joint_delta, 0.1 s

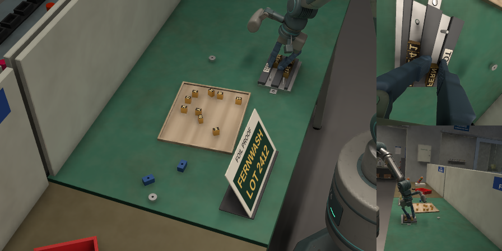R joints 62 22 116 22 32 31, 323 -437 36, 27 -9 -96, 90 -33 29, 18. Torso joints 39. Base. Camera 547 1064 1225, 3 -71 -70, -100 -2 -3

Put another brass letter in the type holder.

R500501499499501501515
